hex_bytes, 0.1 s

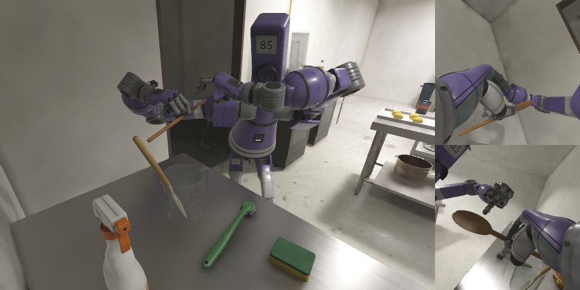R -97 252 706, 63 77 -9, 62 -57 -54, 0, tips 18 36 105, 19 55 107, 6 45 63, -10 43 56. L -23 182 747, -63 57 52, 62 77 -10, 41, tips 15 -19 124, 21 -75 126, 4 -75 125, -12 -75 122. Camera 500, 1 45 90, 100 -2 0

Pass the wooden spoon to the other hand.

800800800800800800FFF8008008008008008008008008008008008007F780C8187FD7F1814936800800800800800800800800800800800800
